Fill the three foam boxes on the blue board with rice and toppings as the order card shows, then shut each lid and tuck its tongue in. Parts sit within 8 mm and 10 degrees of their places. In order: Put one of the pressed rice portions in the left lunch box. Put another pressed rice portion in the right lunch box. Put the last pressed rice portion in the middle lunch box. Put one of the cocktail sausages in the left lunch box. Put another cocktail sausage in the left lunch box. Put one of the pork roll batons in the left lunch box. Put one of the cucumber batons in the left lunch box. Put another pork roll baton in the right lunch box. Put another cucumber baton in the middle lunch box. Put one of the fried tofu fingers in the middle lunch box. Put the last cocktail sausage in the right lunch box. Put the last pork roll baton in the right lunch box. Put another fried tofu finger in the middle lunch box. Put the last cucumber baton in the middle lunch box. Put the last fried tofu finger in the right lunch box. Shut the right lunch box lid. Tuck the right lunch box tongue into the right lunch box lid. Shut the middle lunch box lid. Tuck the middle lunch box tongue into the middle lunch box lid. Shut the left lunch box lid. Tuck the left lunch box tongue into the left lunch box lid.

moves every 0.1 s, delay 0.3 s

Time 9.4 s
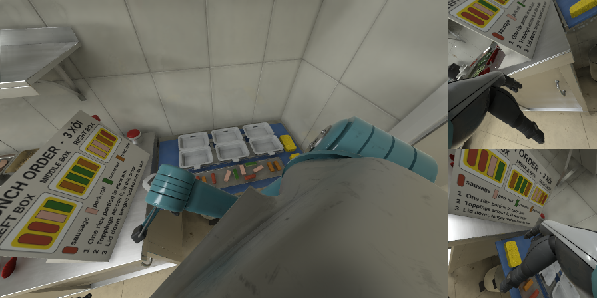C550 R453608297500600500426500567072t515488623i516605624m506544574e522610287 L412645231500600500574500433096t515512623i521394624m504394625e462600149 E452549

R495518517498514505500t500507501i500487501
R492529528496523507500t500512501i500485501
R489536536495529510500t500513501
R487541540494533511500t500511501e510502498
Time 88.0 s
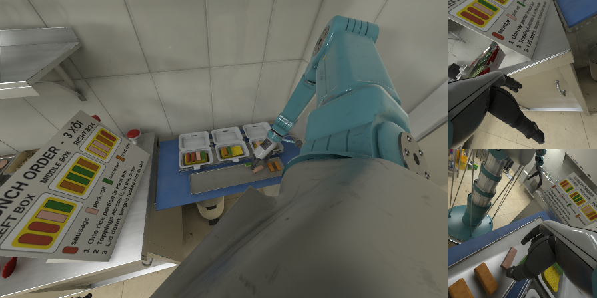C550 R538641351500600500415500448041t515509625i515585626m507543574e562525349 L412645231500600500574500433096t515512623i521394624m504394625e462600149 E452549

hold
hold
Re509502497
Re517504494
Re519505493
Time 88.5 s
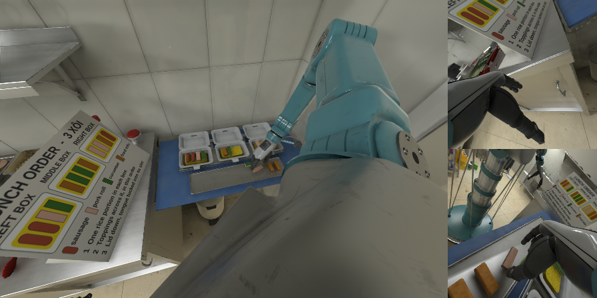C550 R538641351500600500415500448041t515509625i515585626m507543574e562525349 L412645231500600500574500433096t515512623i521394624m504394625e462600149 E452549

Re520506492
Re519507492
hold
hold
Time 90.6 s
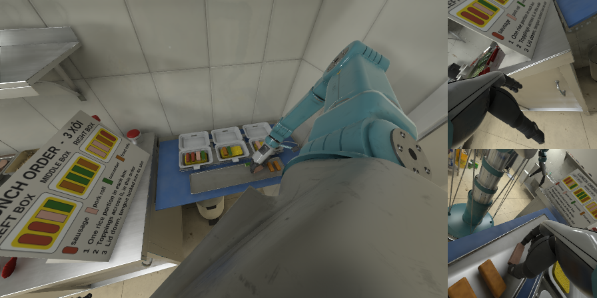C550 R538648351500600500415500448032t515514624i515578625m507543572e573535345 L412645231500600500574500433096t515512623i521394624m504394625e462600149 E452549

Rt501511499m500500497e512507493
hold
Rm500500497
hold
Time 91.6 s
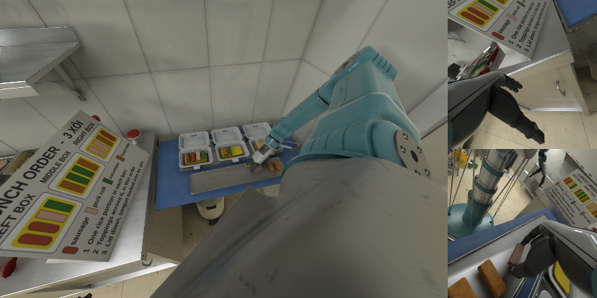C550 R538648351500600500415500448031t515515624i516577625m507544565e578537342 L412645231500600500574500433096t515512623i521394624m504394625e462600149 E452549

R503465508499512500500t501507499
R506472515499523500500
R508485521500533500500i501493499m500500501
R509496524500538500500
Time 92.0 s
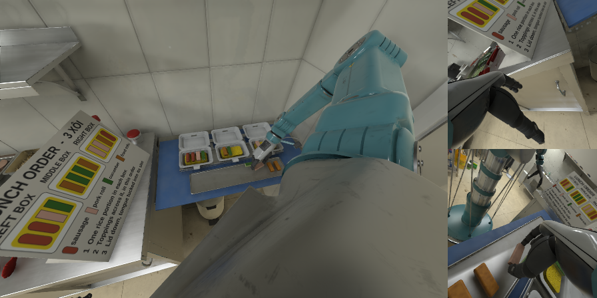C550 R538640351500600500414500449032t515515624i515578625m507545563e576528343 L412645231500600500574500433096t515512623i521394624m504394625e462600149 E452549

R509499525500540500500
R509500525500540500500t500507500
R509500525500540500500
R507501519500531500500m500499501
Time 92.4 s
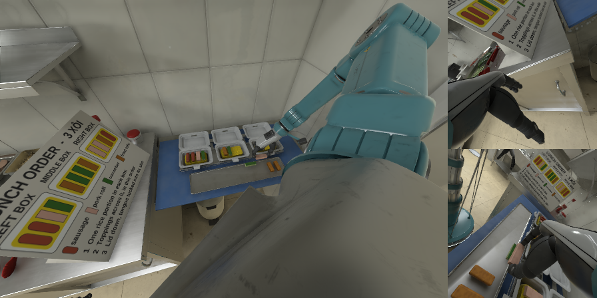C550 R541632359500600500401500489032t515514624i515578625m507545563e579520339 L412645231500600500574500433096t515512623i521394624m504394625e462600149 E452549

R504501512500520499500
R502500508500512499500
R501500507501510500500
R502500507501510500500
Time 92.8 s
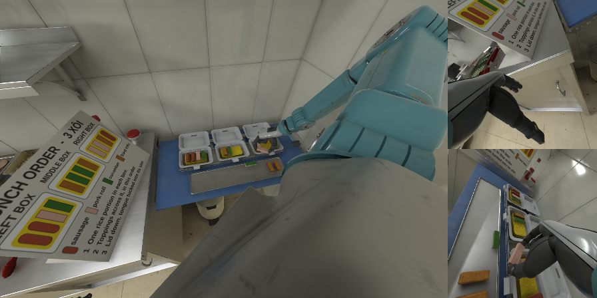C550 R544632369500600500409500542032t515514625i515577625m507545564e585521335 L412645231500600500574500433096t515512623i521394624m504394625e462600149 E452549

R502500507500510500500e506503495
R503500507500510500500e505504496
R502500507500510500500e509506494
R501499506500510501500e502501499
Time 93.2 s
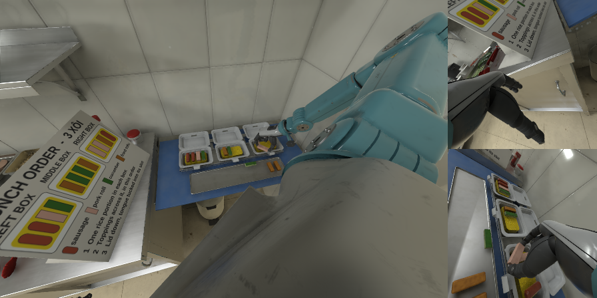C550 R545632372500600500417500556032t515514625i515577625m507544564e589523332 L412645231500600500574500433096t515512623i521394624m504394625e462600149 E452549

R502499507500512500500e491492507
R504500509501513499500
R503501509500513499500
R503500509500514500500
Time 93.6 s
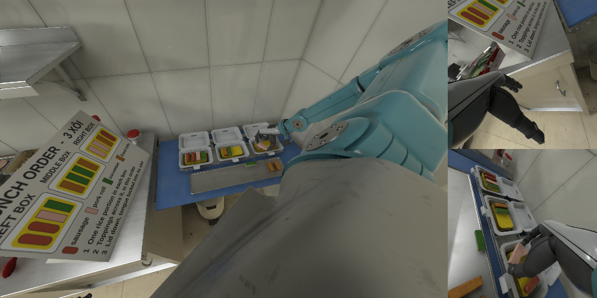C550 R545632374499600500426500567032t515514625i515577625m507544564e591524331 L412645231500600500574500433096t515512623i521394624m504394625e462600149 E452549

R504500508500514500500
R504500509501515500500
R503501511500517500500
R503502512500518500500
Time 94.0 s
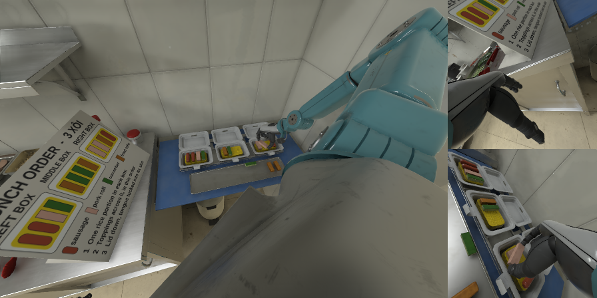C550 R547632378500600500440500580032t515514625i515577625m507544564e585521335 L412645231500600500574500433096t515512623i521394624m504394625e462600149 E452549

R505502512500518500500e484498511
R504507510500515500500e479500514
R502517507500511500500e478509516
R501523503500507500500e486516512
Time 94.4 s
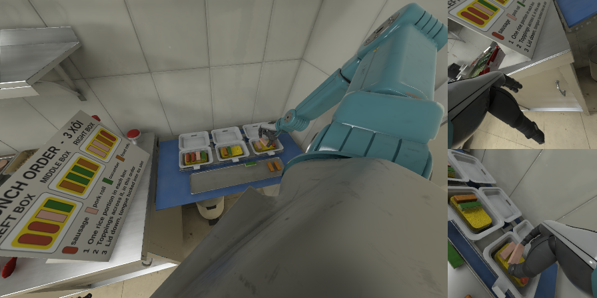C550 R548633382500600500461500592032t515514625i515577625m507544564e581520338 L412645231500600500574500433096t515512623i521394624m504394625e462600149 E452549

R501521501e496518506
R501514500t500504500i500497500e501514502
R501507500t500501500i500499500e500506501
Rt500499500i500501500
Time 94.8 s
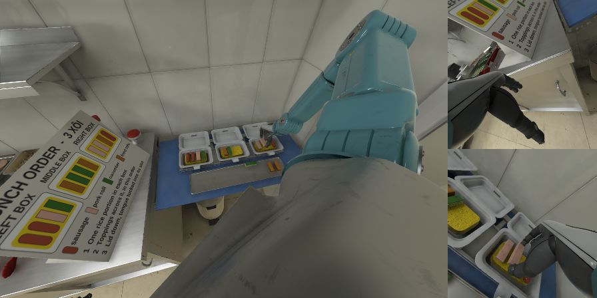C550 R550638385500600500477500597032t515514625i515577625m507544564e573523344 L412645231500600500574500433096t515512623i521394624m504394625e463600149 E452549

R499500500t500498500i500502500
Rt500498500i500502500
Rt500497500i500503500
Rt500496500i500504500
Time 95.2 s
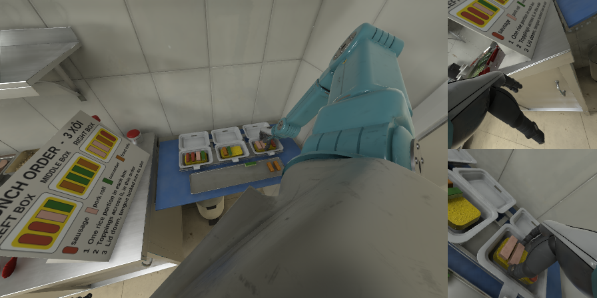C550 R550642386500600500478500597034t515513625i515579625m507544564e573527345 L412645231500600500574500433096t515512623i521394624m504394625e462600149 E452549

Rt500498500m500499503
Rm500500506
Rm500500506
Rm500500504
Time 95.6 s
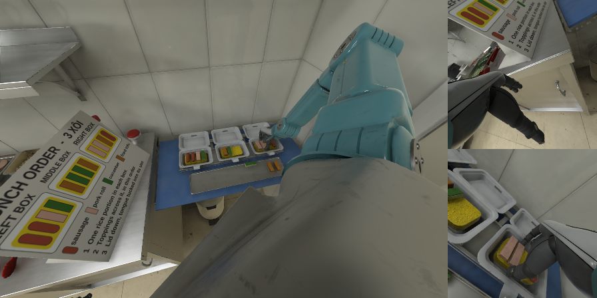C550 R550642385500600500478500597039t515510625i515583625m507544564e573527345 L412645231500600500574500433096t515512623i521394624m504394625e462600149 E452549

hold
Rt500499499
hold
hold
Rt500499500
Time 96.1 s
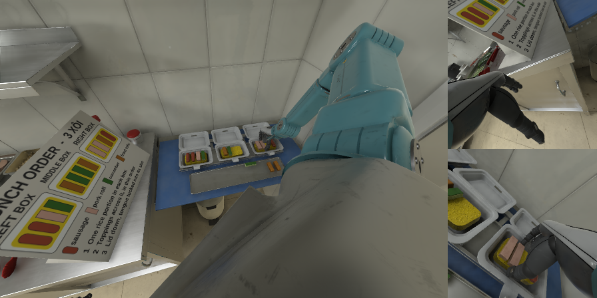C550 R550642385500600500478500597039t515510624i515584625m507544571e573527345 L412645231500600500574500433096t515512623i521394624m504394625e462600149 E452549

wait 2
R500488499e489485503
R501476498500497500500t500503500i500497500m500500503e485471502
R504472491500485500500t500509500i500491500e499472494
R508478483500474500500t500512500i500488500e519479484
R510489479500470500500t500511500i500488500e530492480
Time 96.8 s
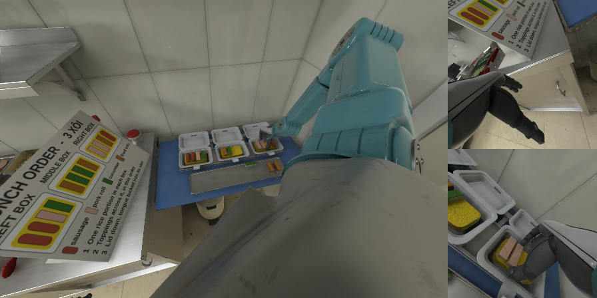C550 R549639385500600500477500597040t515509624i515584625m507544571e571525345 L412645231500600500574500433096t515512623i521394624m504394625e462600149 E452549

R509498480500471500500t500510500i500489500
R508502481500471499500t500508500i500495500e513503492
R509503479500467499500t500499500e495499503
R511503474500460500500t501503499i501494498m500500499e490500507
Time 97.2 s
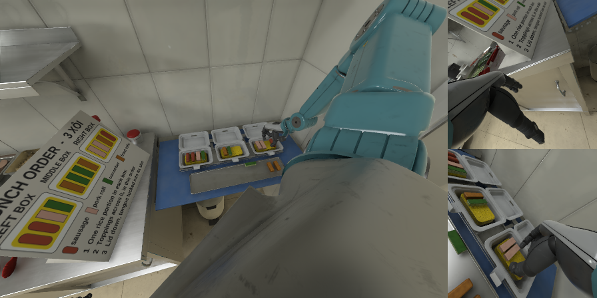C550 R552632379500600500445500584022t515521624i515571625m507543574e576516340 L412645231500600500574500433096t515512623i521394624m504394625e462600149 E452549

R512503470499456500500t500501500i500498500m499500501
R513503469499455500500t500502500i500498500m499500500
R512505470499456500500t500504499i500497499m500500499
R511508471499457500500t500501500i500501500m500500501
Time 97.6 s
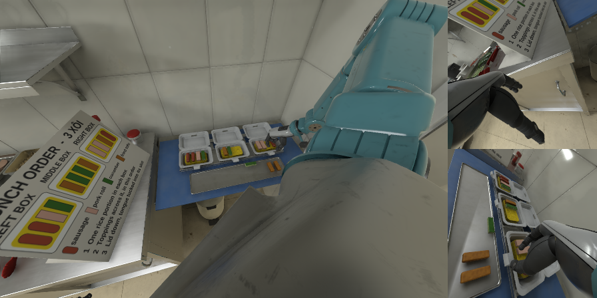C550 R557632369500600501412500547014t515525624i516565625m507543573e578517339 L412645231500600500574500433096t515512623i521394624m504394625e463600149 E452549

R508514479499468500500t500502500i500498500m500500501
R505521489500482500500t500504500i500496500m500500499
R501518496500493500500t500498501i500502501m500500499
R500509499t500499501i500503501m500500501
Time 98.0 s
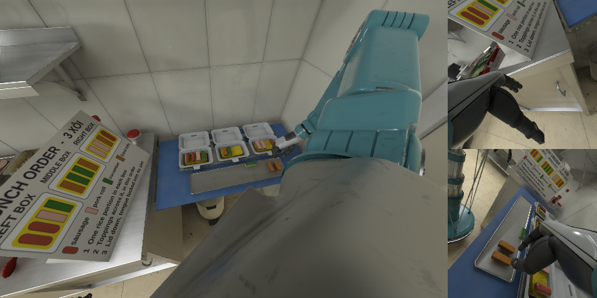C550 R562635357500600500401500488011t515528624i516564625m506543574e576520342 L412645231500600500574500433096t515512623i521394624m504394625e462600149 E452549

Rm500500501
hold
hold
hold
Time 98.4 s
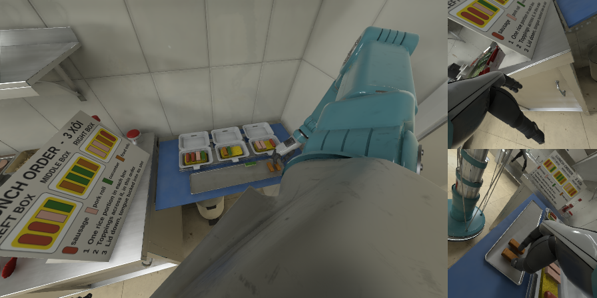C550 R563641356500600500403500478012t515527625i516565626m506543574e577527342 L412645231500600500574500433096t515512623i521394624m504394625e462600149 E452549

Re494500504
Re488499507
Re485501509
Re484501509
Re482500509
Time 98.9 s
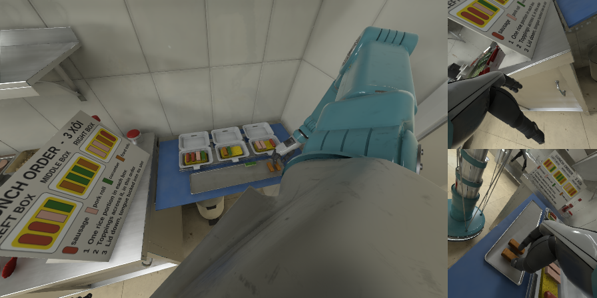C550 R562641356500600500402500478012t515527625i516566626m506543574e577527342 L412645231500600500574500433096t515512623i521394624m504394625e462600149 E452549

Re482502509
Re481504509
Re482504508
hold
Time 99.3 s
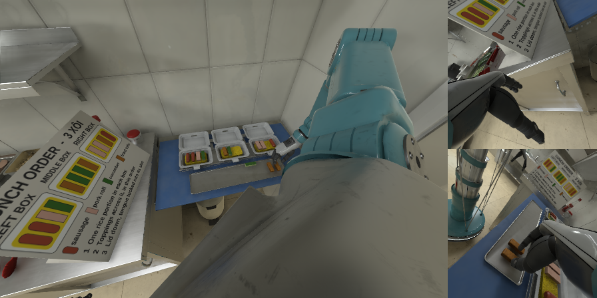C550 R563641356500600500402500478012t515527625i516566626m506543574e570527346 L412645231500600500574500433096t515512623i521394624m504394625e462600149 E452549

hold
hold
R500505500
R500510500
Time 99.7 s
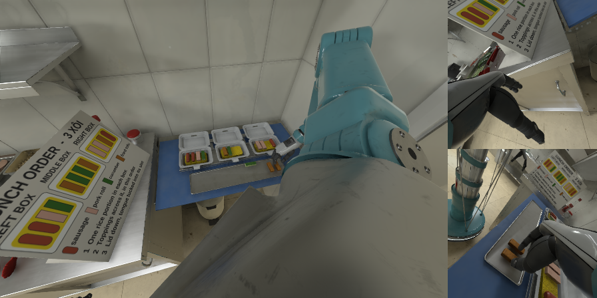C550 R563641356500600500402500478012t515527625i516566626m506543574e564528349 L412645231500600500574500433096t515512623i521394624m504394625e463600149 E452549

R500514500499500501500e511512497
R500514500t500505500i500496500e515510495
R500510500500500500500t500507500i500493500e513508495
R500506500e509504495
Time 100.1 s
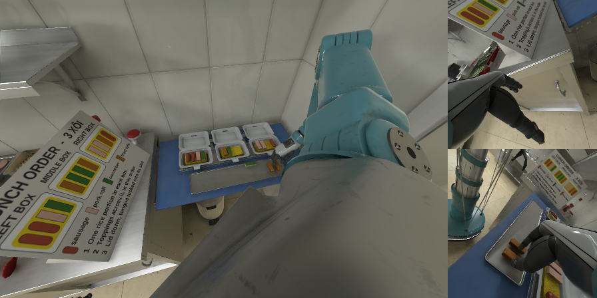C550 R562643356500600500402500478012t515527625i516566626m506543574e565530349 L412645231500600500574500433096t515512623i521394624m504394625e462600149 E452549

Rt499506500i500493500e504502498
R500502500t500504498i501495498
Rt500508497i501491497m500500498
Rt501511496i502488495m500500497
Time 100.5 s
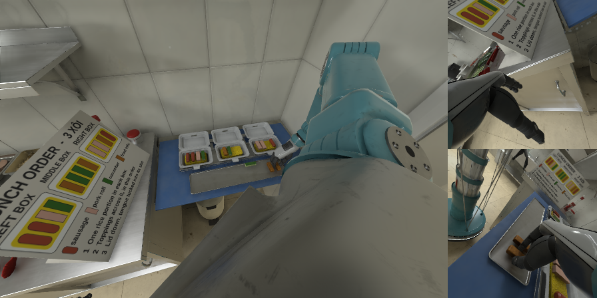C550 R562647356500600499402500478006t515532625i516562626m506543574e570533347 L412645231500600500574500433096t515512623i521394624m504394625e462600149 E452549

Ri502489496m500500497
Rt501511497m500500497
Rm500500497
Rm500500497e509499497
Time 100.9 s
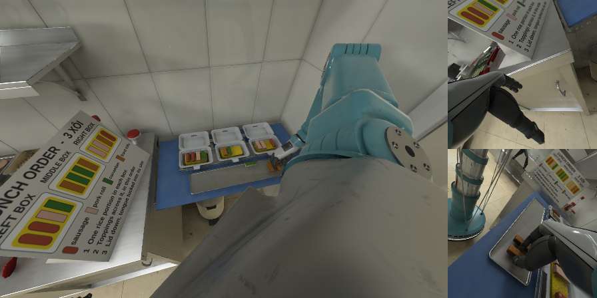C550 R562647356500600500402500478004t515533624i516559626m506543573e570534347 L412645231500600500574500433096t515512623i521394624m504394625e462600149 E452549

Re516498492
Rm500500497e518499490 Le501498500
R500500500e517500490 Le501500500
Re515501491 Le500502500
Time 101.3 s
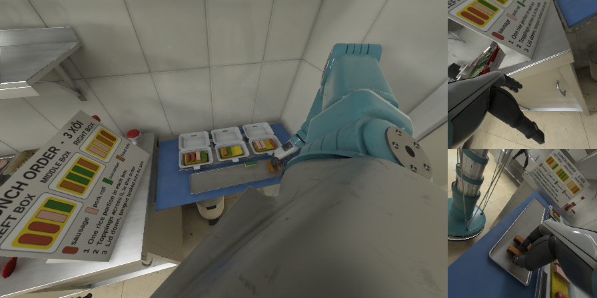C550 R562648355500600500403500478002t515534624i516558625m506544569e571534346 L412645231500600500574500433096t515512623i521394624m504394625e462600149 E452549

Rm500500497e513501492 Le500502500
Re511501492
Re510501493 Le501498500
Rm500501498e509501493 Le501500500
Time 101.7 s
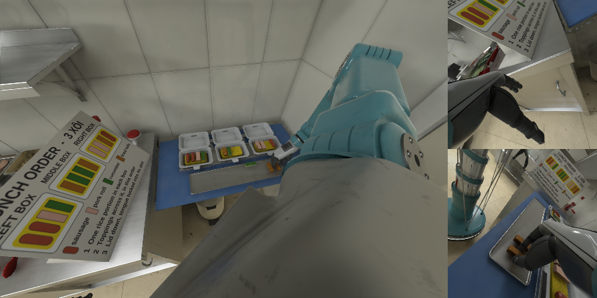C550 R562648356500600500403500478002t515534624i516558625m506544566e578534342 L412645231500600500574500433096t515512623i521394624m504394625e463601149 E452549

hold
Re506501495 Le500502500
hold
Re507502495 Le499501500
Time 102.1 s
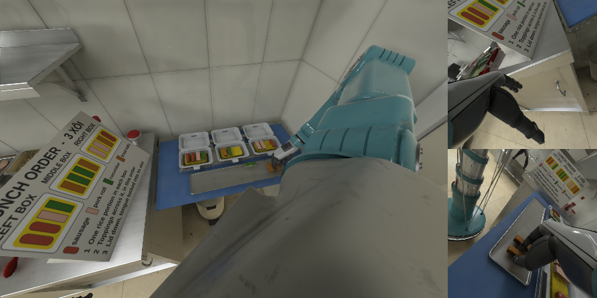C550 R562648356500600500403500478002t515534624i516558625m507544564e582535339 L412646231500600500574500433096t515512623i521394624m504394625e463601149 E452549

hold
hold
R500500500
hold
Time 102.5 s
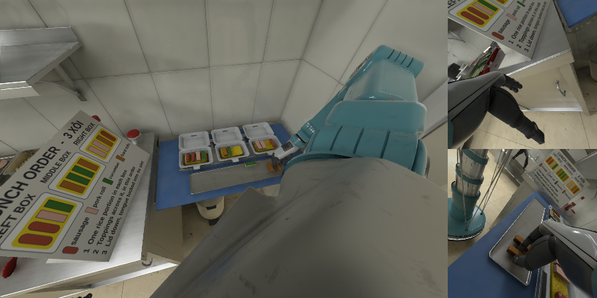C550 R563648355500600500403500478002t515534624i516558625m507545563e585535338 L412645231500600500574500433096t515512623i521394624m504394625e463601149 E452549

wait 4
Rt502508498i501493498
Re503501497 Le500500499
Rt502507498
Rt501507498i500493498
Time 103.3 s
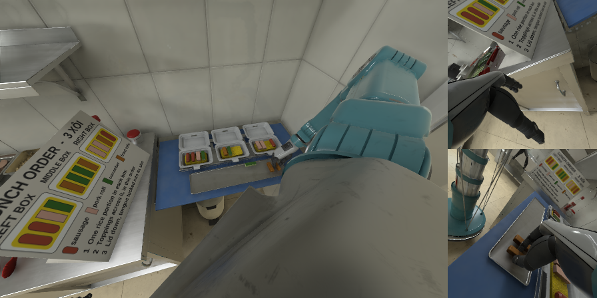C550 R562647356500600500402500478002t515534624i516558625m507545563e585535337 L412645231500600500574500433096t515512623i521394624m504394625e463601149 E452549

R501499500i500494498e503500497 Le500500500
R500489500t500506498m500500501
R499477500
R496467501
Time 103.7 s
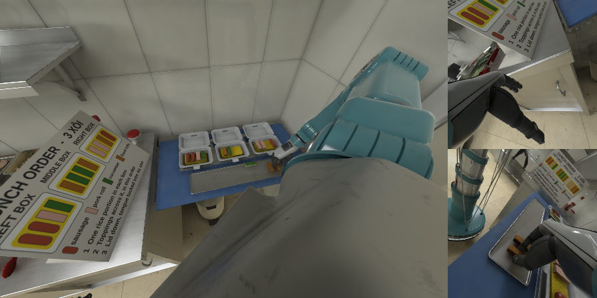C550 R562647356500600500402500478003t516534624i516559625m507545563e586535336 L412645231500600500574500433096t515512623i521394624m504394625e463600149 E452549

R490463505
R474472513
R459486520500499500500
R448496525m500500501
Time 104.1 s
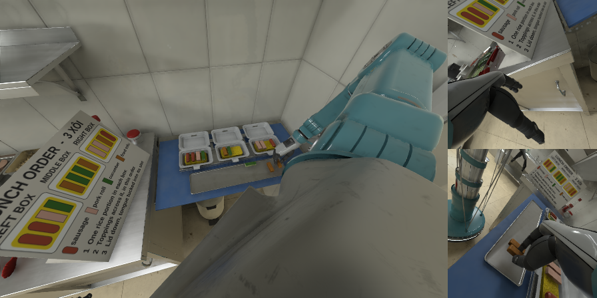C550 R562639356500600500402500478003t516534624i516559625m507545563e587528335 L412645231500600500574500433096t515512623i521394624m504394625e462600149 E452549

R445499526500499501500
R447500525
R451499522
R455500521
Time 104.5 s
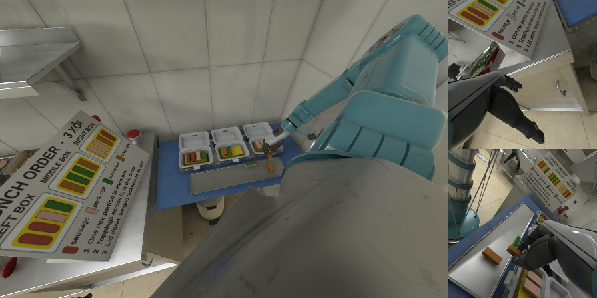C550 R547632363500600500403500477003t516534624i516559625m507545564e584524337 L412645231500600500574500433096t515512623i521394624m504394625e463600149 E452549

R459502522501500500500
R467508519
R479516512
R491521505
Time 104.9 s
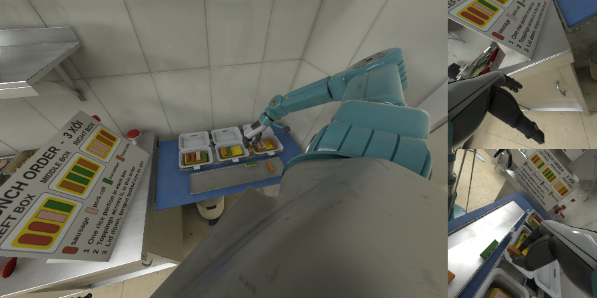C550 R526632372500600499403499476003t516534624i516559625m507545564e584540338 L412645231500600500574500433096t515512623i521394624m504394625e463600149 E452549

R498520501
R500515500t500504499i501496499
R500509500t500501500i500499500
Rt500499500i500501500
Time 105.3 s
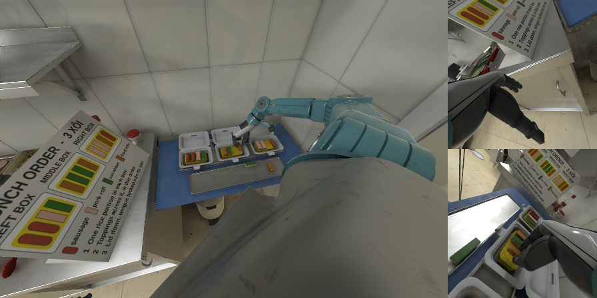C550 R517637377500600500403500476003t516534624i516559625m507545564e580560337 L412645231500600500574500433096t515512623i521394624m504394625e463600149 E452549

Rt500498500i500501500
Rt500498500i500502500
Rt500497500i499503500
Rt500495500i499505500m500500502
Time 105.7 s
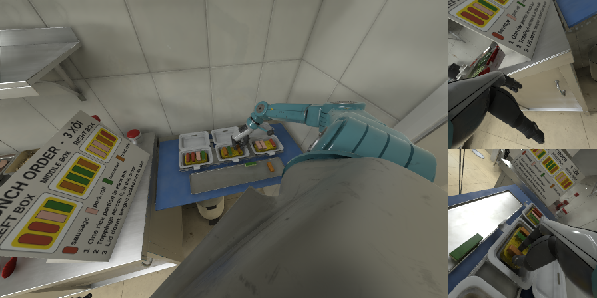C550 R517642377500600500403500476004t516533624i516560626m507545564e578563336 L412645231500600500574500433096t515512623i521394624m504394625e463600149 E452549

Rt500496500
Rm500498505
Rm500499504
hold
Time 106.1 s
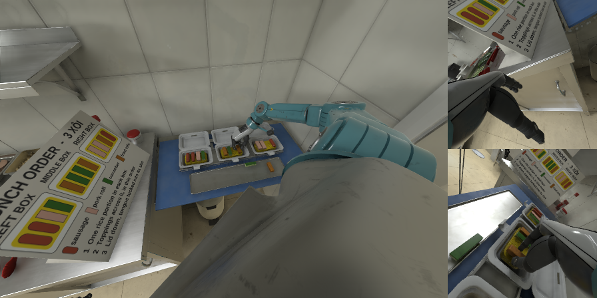C550 R517642377500600500403500476009t516530624i515563626m507545565e578563336 L412645231500600500574500433096t515512623i521394624m504394625e463600149 E452549

Rm500500502
R501492500m500500502
R501480499499500499500
R508475491491501498500t499495500i500505499m500500502
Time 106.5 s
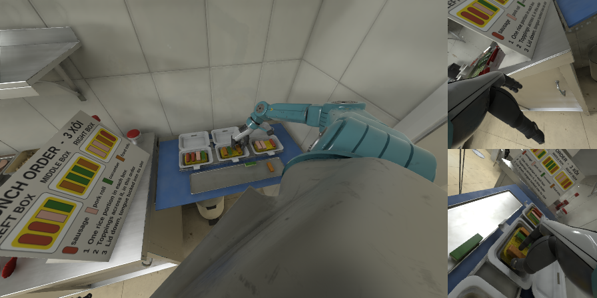C550 R517642377500600500403500476013t516527624i515566626m507543569e578563336 L412645231500600500574500433096t515512623i521394624m504394625e463600149 E452549

R518481479478501495500t499489500i500511499m499500502
R526494471469502493500t499484500i500516500m499500502
R529507468466502492500t500487500i500513500m500500502
R523518473473502494500
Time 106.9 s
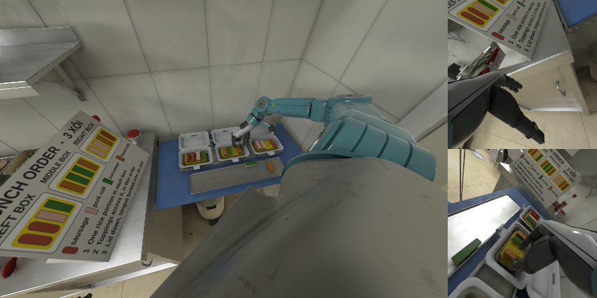C550 R518635376501600496403500476014t515527624i515567626m507543571e580558337 L412645231500600500574500433096t515512623i521394624m504394625e463600149 E452549

R512523485485501497500
R503520494
R500511499
R500503500500500499500
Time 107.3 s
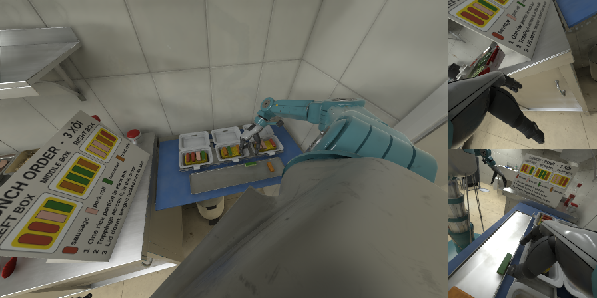C550 R529636363509589455402500479037t515511624i515583625m506543574e577563337 L412645231500600500574500433096t515512623i521394624m504394625e463600149 E452549

hold
R500500500
hold
hold
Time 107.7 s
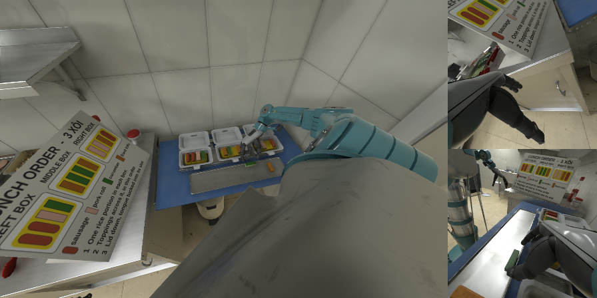C550 R530641361510587451402500479038t515510624i515584625m507543574e574568337 L412645231500600500574500433096t515512623i521394624m504394625e463600149 E452549

hold
R501501497
R501502494
R501505494500499501500
R501508496
R501512498
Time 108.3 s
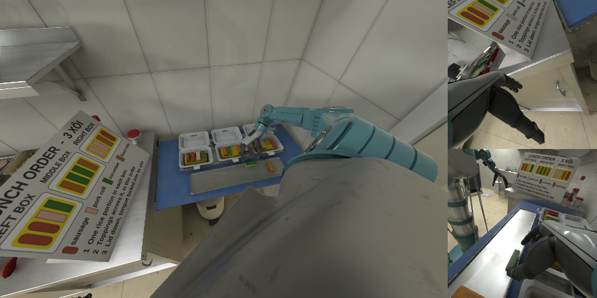C550 R530642360511587451402500480038t515510624i515584625m507543574e574568337 L412645231500600500574500433096t515512623i521394624m504394625e463600149 E452549

R500513499t500504500i500497500
R499511500t500506500i500494500
R500508500
Rt500504500i500495500
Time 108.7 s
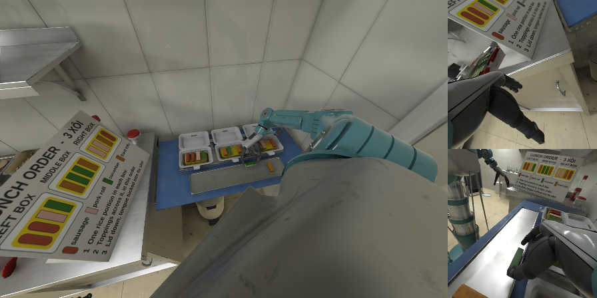C550 R530645359510587451402500479038t515510624i515583625m507543574e574569336 L412645231500600500574500433096t515512623i521394624m504394625e463600149 E452549

Rt500501500i500498500
Rt501506500i501494500m500500499
Rt501510499i501490499m500500497
hold
